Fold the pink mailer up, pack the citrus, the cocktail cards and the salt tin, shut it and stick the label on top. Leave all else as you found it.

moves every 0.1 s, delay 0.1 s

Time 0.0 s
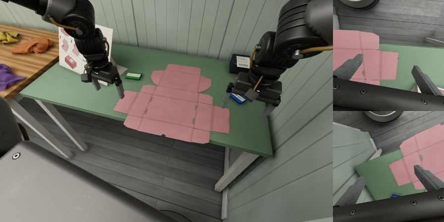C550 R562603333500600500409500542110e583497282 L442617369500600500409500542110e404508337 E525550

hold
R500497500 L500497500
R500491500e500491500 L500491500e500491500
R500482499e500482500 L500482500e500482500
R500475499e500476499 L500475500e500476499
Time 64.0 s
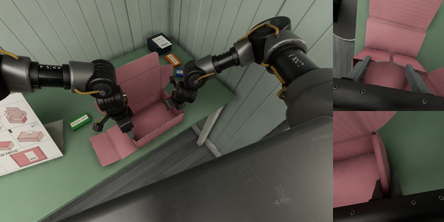C558 R504669365475590535582500557009e573571353 L458655324501600500443501582077e407556306 E480558

L492486495501512504500
L483483492503525507500
L475488488505537509500
L472494486505543511500e496480498
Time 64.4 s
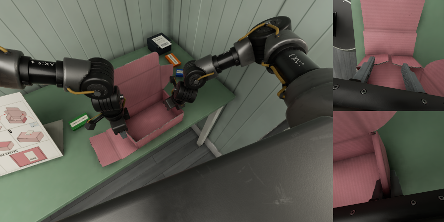C558 R504669364475590535582500557009e574571353 L452649319493600505473493596060e406549306 E480558

L471496486505544511500e494482497
L472496486504544511500e492485496
L474496487504540510500e489491495
L483498492503526507500e493494497
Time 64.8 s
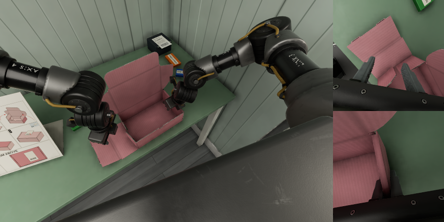C558 R504669364475590535582500557009e574571352 L441647314486598517528487595060e404543305 E480558

L493500498501510503500
hold
hold
hold
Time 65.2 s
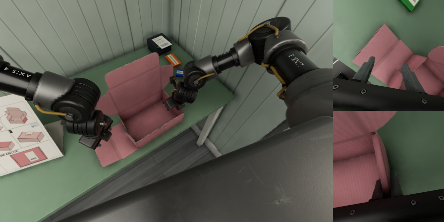C558 R504669364475590535582500557009e574571352 L438647312485596522543487589060e402542304 E480558

hold
L482511494501511507460
L464520487502523513460
L456524483503528515460
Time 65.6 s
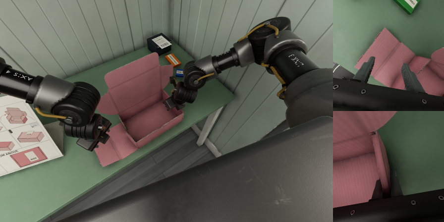C558 R504669364475590535582500557009e573571352 L431651309480595526557490582047e400545303 E480558

L457525484503528515460
L468529488502521512467
L481533494502514508500
L492537500501507505500e488544490
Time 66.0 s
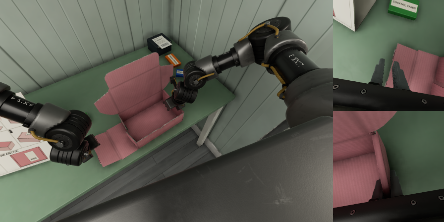C558 R505669364475590535582500557009e574571352 L419660304475590535579498561012e396555301 E480558

L500536503e487545487
L506522506
L510503509
L513488510
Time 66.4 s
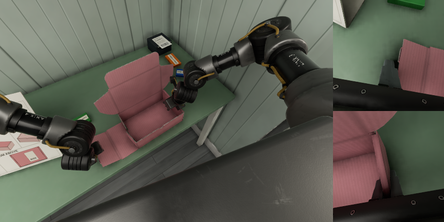C558 R505669364476590535582500557009e574571353 L419671305473589537582500558000e393570298 E480558

L514482510
L516480512
L520482515
L525487519
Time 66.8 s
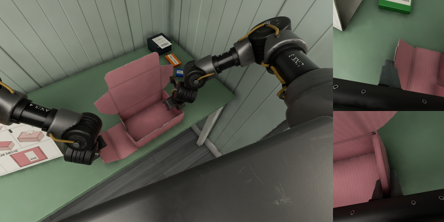C558 R505669365476590535582500557009e574571353 L425662309473589537582501558000e400563303 E480558

L529493521e530486514
L528491521e534480514
L526486520e530478511
L525481520e525478509
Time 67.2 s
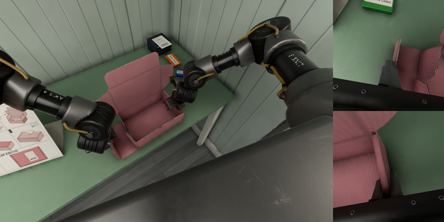C558 R504669364475590535582500557009e574571352 L435657316473589537582501558000e411555307 E480558

L527478521e524478506
L529480522e528478506
L531484523e529481505
L531491524e527491504
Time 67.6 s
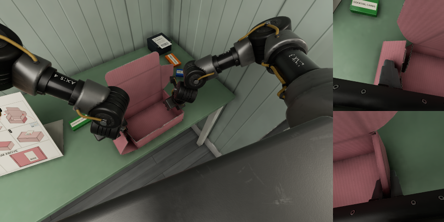C558 R504669365475590535582500557009e574571353 L447649324473589537581501558000e422547310 E480558

L532495525e524498503
L530502523e523503502
L527506521e524506502
L517506514
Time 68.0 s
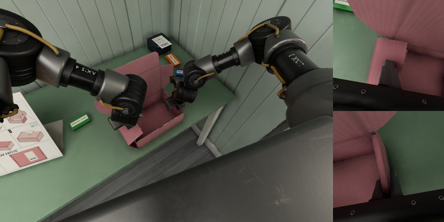C558 R504668364475590535582500557009e574571353 L459648333473589537581500558000e432547311 E480558

L507503507
hold
hold
L496501499500500500540
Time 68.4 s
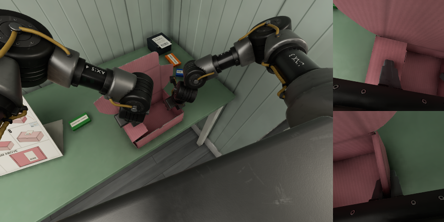C558 R504669365475590535582500557009e574571353 L461649334473589537581500558000e434548311 E480558

L493502497500500500540
L491502496500500500540
L491503496499500500540
L491502496499500500538
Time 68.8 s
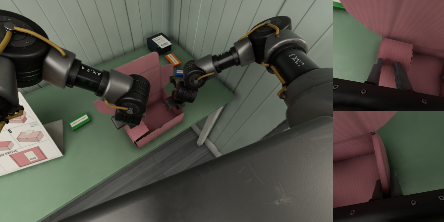C558 R504669365475590535582500557009e574571353 L457649332473589537581500558042e431548311 E480558

L491504496
L493510498
L496519500
L498527501
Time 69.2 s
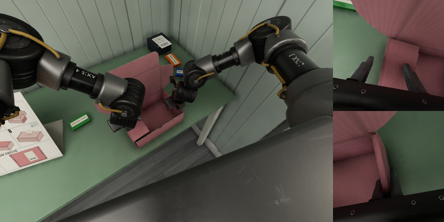C558 R504669365475590535582500557009e574571353 L455651330474589537582500558066e429549311 E480558

L498530501500500500500
L499522501
L499510501
hold
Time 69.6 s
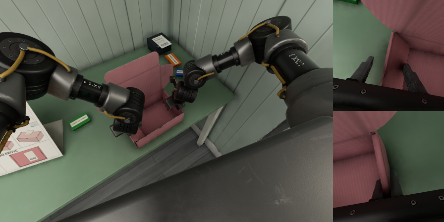C558 R504669364475590535582500557009e574571353 L454660330474589538582500558066e429557310 E480558

hold
L500507502499500500460
L500511502499500500460
L500514501499500500460
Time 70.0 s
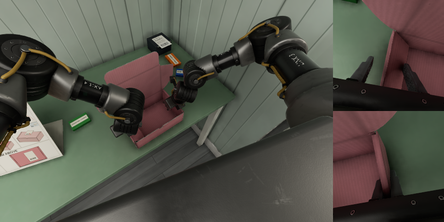C558 R504669364475590535582500557009e574571353 L454662330474589537581500558056e429559310 E480558

L499513501500500500460
L499509500500500501466
L497506499499500501500
L498504500
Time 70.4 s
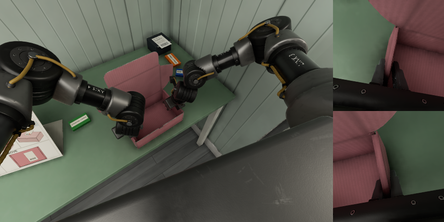C558 R504669364475590535582500557009e574571353 L454665330473589538581500558013e429561310 E480558

hold
hold
L500503501499500500496
hold
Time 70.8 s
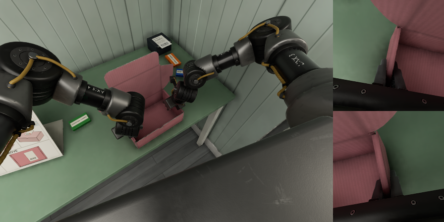C558 R504669365475590535582500557009e574571353 L454665330474589538582499558010e429561310 E480558

hold
hold
hold
hold
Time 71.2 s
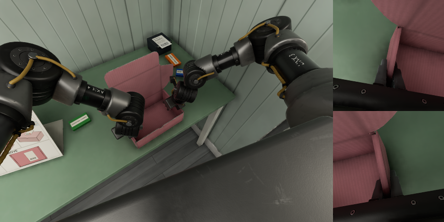C558 R504669365475590535582500557009e574571353 L454665330474589538582500558009e429561310 E480558

hold
L501509502e497511498
L501515502e494518497
L501520502e494523496
